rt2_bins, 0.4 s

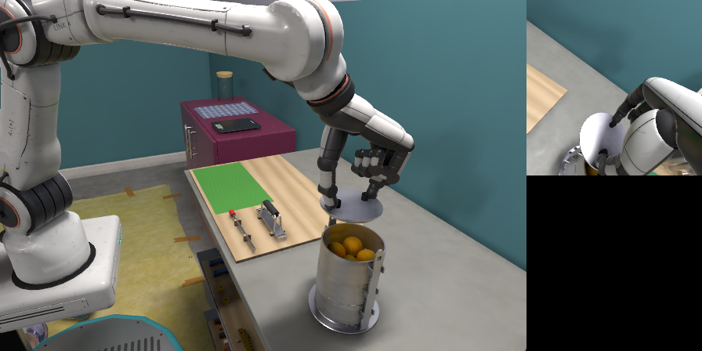R 648 -284 226, 1 0 -100, 100 10 1, 43, tips 21 23 176, 21 110 178, 9 64 89, -14 61 80, -31 60 72. Base. Camera 348 -704 508, 27 85 -45, 95 -30 0

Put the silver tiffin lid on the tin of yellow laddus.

0 118 99 128 128 128 128 203 128 128 128 128 128 128 128 128 128 128 128 128 128 128 128 128 128 128
